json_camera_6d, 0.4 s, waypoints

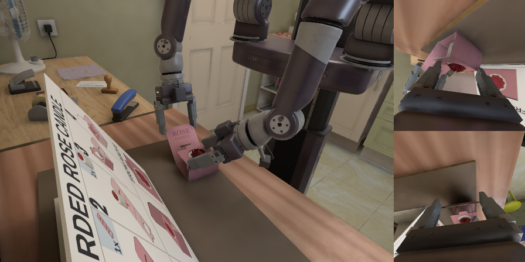R -55 -13 710, 10 96 25, 87 -21 45, 89. L 11 55 615, -74 33 59, -39 51 -77, 81. Base. Camera 434, 5 -86 -51
{"right": {"position": [-0.055, -0.013, 0.710], "rotation": [-0.484, -0.169, 0.858, 0.869, -0.207, 0.450], "gripper": 0.089}, "left": {"position": [0.011, 0.055, 0.615], "rotation": [0.555, 0.794, 0.247, -0.386, 0.509, -0.769], "gripper": 0.081}, "base": [0.000, 0.000, 0.000]}

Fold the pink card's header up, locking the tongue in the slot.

{"right": {"position": [-0.035, -0.019, 0.669], "rotation": [-0.486, -0.162, 0.859, 0.867, -0.208, 0.452], "gripper": 0.084}, "left": {"position": [0.012, 0.058, 0.615], "rotation": [0.560, 0.793, 0.241, -0.388, 0.508, -0.769], "gripper": 0.081}, "base": [0.000, 0.000, 0.000]}
